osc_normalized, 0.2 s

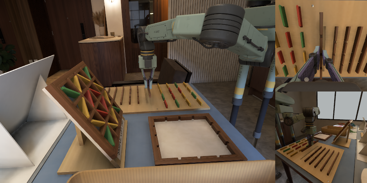R 621 -238 67, 0 0 -100, 95 -31 0, 7. Base. Camera 915 489 354, -28 -88 -38, -94 33 -5

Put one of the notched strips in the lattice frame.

[-0.025, 0.265, 0.027, 0.000, 0.000, 0.000, 1.00, 0.000, 0.000, 0.000]
